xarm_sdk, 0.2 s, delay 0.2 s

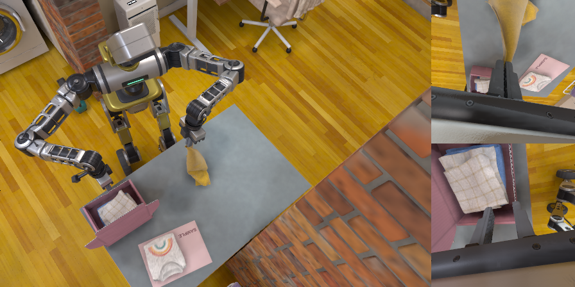R 442 -273 172, 15 1 -99, -96 -23 -15, 30. L 456 96 292, 12 -18 -98, 98 18 8, 2. Base. Camera 978 -156 1546, -34 25 -90, 44 89 8
right.set_servo_cartesian([442.5, -272.9, 172.0, -171.5, -1.7, -76.6])
right.set_gripper_position(233)
left.set_servo_cartesian([456.4, 96.2, 292.1, 175.1, 11.5, 99.7])
left.set_gripper_position(13)
base.move(0.0, 0.0, 0.0)

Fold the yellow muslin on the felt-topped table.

right.set_servo_cartesian([431.2, -303.4, 171.9, -171.5, -1.7, -80.2])
left.set_servo_cartesian([471.4, 63.7, 292.0, 175.2, 11.4, 95.5])
left.set_gripper_position(0)
base.move(-8.4, -1.1, 3.5)
